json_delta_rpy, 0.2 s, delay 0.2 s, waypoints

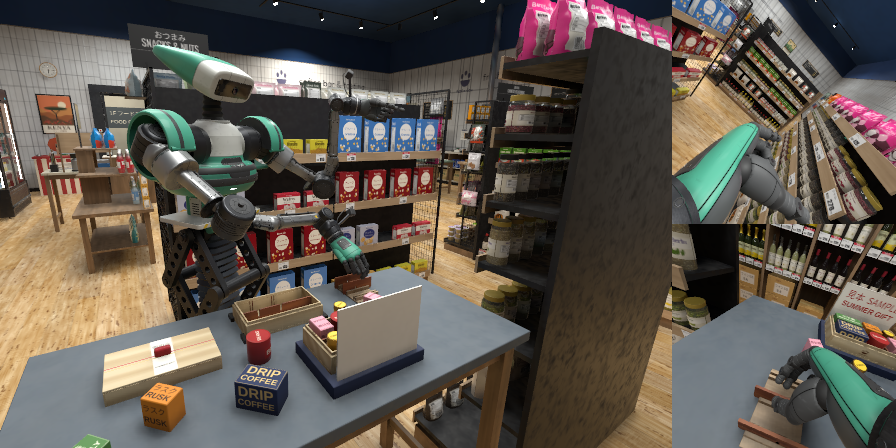R 474 147 68, 23 29 -93, 85 -53 5, 17, tips 15 31 124, 23 62 125, 6 63 125, -10 40 66, -21 39 60. L 474 428 605, 99 1 -13, 2 -100 5, 72, tips 15 12 123, 15 -106 124, 6 -43 74, -10 -40 66, -21 -39 60. Base. Camera 892 -828 518, -45 85 -26, 88 47 1

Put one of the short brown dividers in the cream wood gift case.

{"right": {"position": {"x": 1.3, "y": 0.8, "z": -27.9}, "rotation": {"roll": 0.0, "pitch": 0.0, "yaw": -0.5}, "thumb": {"thumb_x": 0.1, "thumb_y": 0.1, "thumb_z": 0.0}, "index": {"index_x": 0.0, "index_y": 0.1, "index_z": 0.0}, "middle": {"middle_x": 0.0, "middle_y": 0.3, "middle_z": -0.6}, "ring": {"ring_x": 0.0, "ring_y": 0.1, "ring_z": -0.5}, "little": {"little_x": 0.2, "little_y": -0.1, "little_z": 0.0}}, "left": {"position": {"x": -0.5, "y": 0.2, "z": -0.2}, "rotation": {"roll": 0.0, "pitch": -0.1, "yaw": 0.1}, "grip": 0.74, "thumb": {"thumb_x": -0.1, "thumb_y": -0.3, "thumb_z": 0.1}, "index": {"index_x": 0.2, "index_y": -0.1, "index_z": 0.4}, "middle": {"middle_x": 0.0, "middle_y": 0.0, "middle_z": -0.1}, "ring": {"ring_x": -0.1, "ring_y": -0.2, "ring_z": -0.2}, "little": {"little_x": 0.3, "little_y": 0.1, "little_z": 0.0}}, "base": {"forward": -0.1, "left": -0.1, "turn_left": 0.0}}
